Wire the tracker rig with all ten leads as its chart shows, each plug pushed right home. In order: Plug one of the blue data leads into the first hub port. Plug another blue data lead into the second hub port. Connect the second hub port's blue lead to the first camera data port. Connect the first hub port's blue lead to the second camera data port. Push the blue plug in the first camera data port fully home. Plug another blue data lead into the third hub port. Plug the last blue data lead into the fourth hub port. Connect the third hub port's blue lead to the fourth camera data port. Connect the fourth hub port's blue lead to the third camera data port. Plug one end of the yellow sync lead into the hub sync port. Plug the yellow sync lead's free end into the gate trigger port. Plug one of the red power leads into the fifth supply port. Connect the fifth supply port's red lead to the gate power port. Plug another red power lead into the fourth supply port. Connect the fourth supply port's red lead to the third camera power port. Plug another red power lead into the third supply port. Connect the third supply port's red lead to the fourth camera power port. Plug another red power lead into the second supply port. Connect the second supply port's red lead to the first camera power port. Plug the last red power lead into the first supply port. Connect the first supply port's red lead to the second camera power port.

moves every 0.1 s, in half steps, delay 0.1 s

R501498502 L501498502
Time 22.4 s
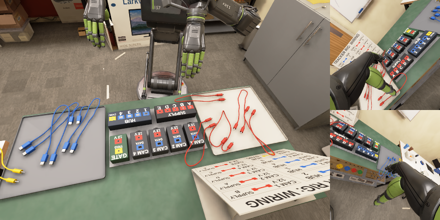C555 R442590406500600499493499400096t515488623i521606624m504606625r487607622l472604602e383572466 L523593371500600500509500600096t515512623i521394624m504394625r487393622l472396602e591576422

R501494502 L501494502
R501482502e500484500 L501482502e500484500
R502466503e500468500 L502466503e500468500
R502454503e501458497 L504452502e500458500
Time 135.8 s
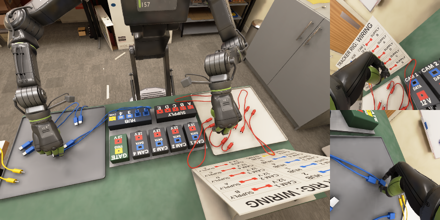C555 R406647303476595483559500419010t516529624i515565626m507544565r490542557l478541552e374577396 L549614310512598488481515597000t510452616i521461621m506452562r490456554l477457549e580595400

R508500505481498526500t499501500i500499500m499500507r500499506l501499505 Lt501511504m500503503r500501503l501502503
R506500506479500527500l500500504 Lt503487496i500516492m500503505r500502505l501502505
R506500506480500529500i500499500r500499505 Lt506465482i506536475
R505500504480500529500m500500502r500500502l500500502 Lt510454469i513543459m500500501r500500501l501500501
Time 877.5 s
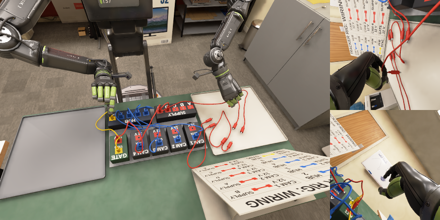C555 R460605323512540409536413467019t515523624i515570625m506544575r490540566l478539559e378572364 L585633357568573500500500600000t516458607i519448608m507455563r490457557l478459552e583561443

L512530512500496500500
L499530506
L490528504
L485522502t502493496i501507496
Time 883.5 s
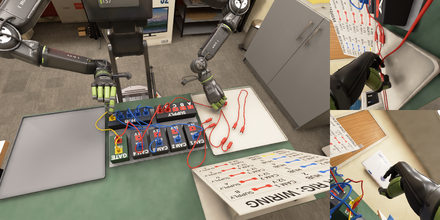C555 R460605323512540409536413467019t515523624i515570625m506544575r490540566l478539559e378572364 L574649366568573502497500600014t517473607i518433608m506456574r490460566l479461559e580569439

L499468503
L501464502499500503500
L507464503501500509500
L514468503500500519500
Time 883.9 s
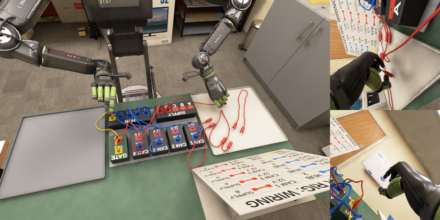C555 R460605323512540409536413467019t515523624i515570625m506544575r490540566l478539559e378572364 L575641366566575502497500600014t517473607i518433608m506456574r490460566l479461559e582565443

L519472505500500526500
L523476507499500529500
L525478506498500532500
L525480506499500533500
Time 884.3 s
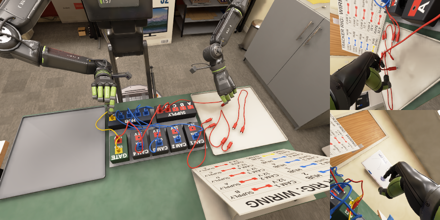C555 R460605323512540409536413467019t515523624i515570625m506544575r490540566l478539559e378572364 L579637367548588502497500600014t517473607i518433608m506456574r490460566l479461559e585558452

L522480505498500532500
L518484506498500523500
L509490504500500514500
L503494501
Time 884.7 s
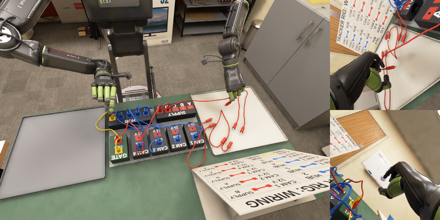C555 R460605323512540409536413467019t515523624i515570625m506544575r490540566l478539559e378572364 L583635368533595501497500600014t517473607i518433608m506456574r490460566l479461559e585554457

hold
L499496503
hold
hold
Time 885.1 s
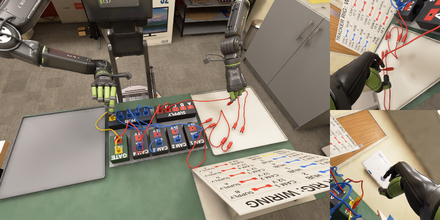C555 R460605323512540409536413467019t515523624i515570625m506544575r490540566l478539559e378572364 L583634368531595501497500600014t517473607i518433608m506456574r490460566l479461559e585554458

hold
L498498501
hold
L498506501
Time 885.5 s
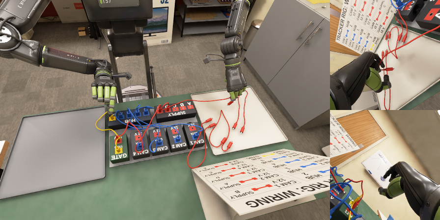C555 R460605323512540409536413467019t515523624i515570625m506544575r490540566l478539559e378572364 L583634368531595501497500600014t517473607i518433608m506456574r490460566l479461559e585554458

L497514502
L496526500
L494536499
L489536497e498510478
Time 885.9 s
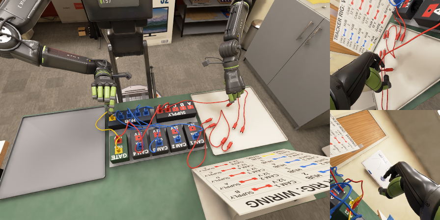C555 R460605323512540409536413467019t515523624i515570625m506544575r490540566l478539559e378572364 L583639367531595501497500600014t517473607i518433608m506456574r490460566l479461559e585555457

L486528497
L481520493
L480516494
L482510494
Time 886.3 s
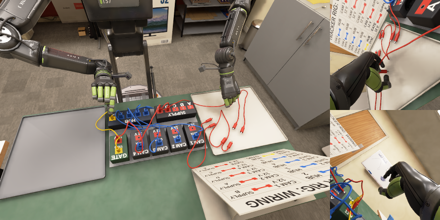C555 R460605323512540409536413467019t515523624i515570625m506544575r490540566l478539559e378572364 L580646366531595501497500600014t517473607i518433608m506456574r490460566l479461559e585558452

L487506498
Lr500499499
Li499501499m500501500
hold
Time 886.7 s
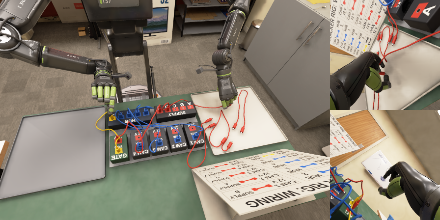C555 R460605323512540409536413467019t515523624i515570625m506544575r490540566l478539559e378572364 L578647365531595501497500600014t517473607i517433608m506456574r490460566l479461559e584559450

hold
Li500499501m500499500
Lt501503505i499495507m500500505r500501502
Lt501514514i498483516m499497522r500503514l501502506
Lt500528517i501470516m498475544r498486543l500498529
